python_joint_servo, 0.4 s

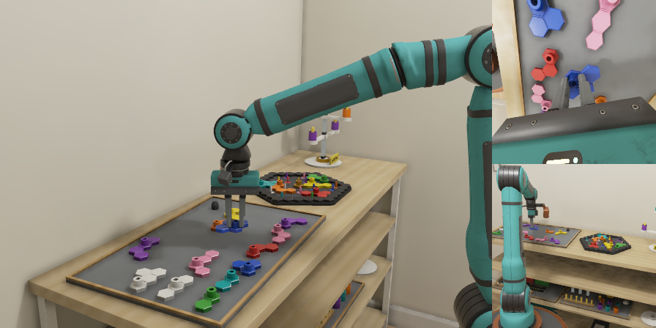R joints -1 3 110 0 68 81, 660 12 79, 0 0 -100, 99 17 0, 18. Camera 433 1058 511, 18 -95 -26, -98 -19 0
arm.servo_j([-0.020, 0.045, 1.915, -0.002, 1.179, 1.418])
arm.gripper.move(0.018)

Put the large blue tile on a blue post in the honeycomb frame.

arm.servo_j([0.103, 0.005, 1.931, 0.000, 1.205, 1.171])
arm.gripper.move(0.000)
